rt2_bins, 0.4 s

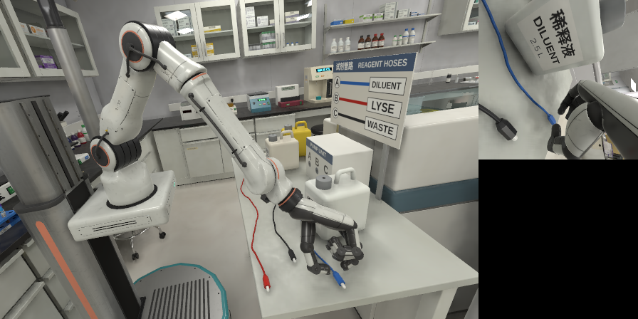R 613 -396 27, -1 -56 -83, 100 -1 -1, 13, tips 24 42 155, 24 91 157, 9 62 105, -14 57 94, -30 56 84. Base. Camera 370 -725 495, 11 92 -38, 98 -17 -11

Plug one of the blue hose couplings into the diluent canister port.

0 129 128 120 125 128 130 230 128 128 128 128 128 128 128 128 128 128 128 128 128 128 128 128 128 128
